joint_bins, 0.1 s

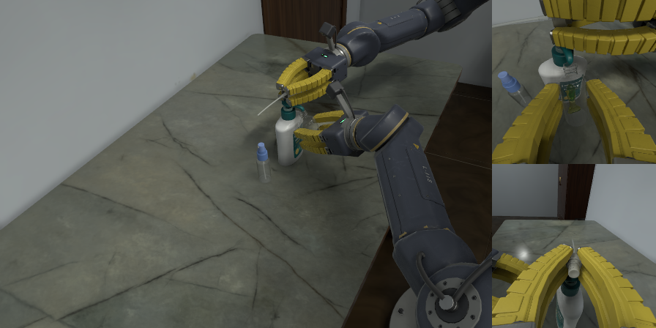R joints 23 39 -47 112 -144 16 -2, 586 -63 943, 64 76 -12, 77 -64 1, 4. L joints 41 30 -82 116 10 -56 -99, 530 -49 856, 65 -61 -46, -63 -77 13, 36. Camera 458 677 1410, 23 -72 -66, -97 -21 -12

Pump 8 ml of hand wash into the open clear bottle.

128 128 128 128 129 128 127 1 128 128 128 128 128 128 128 8
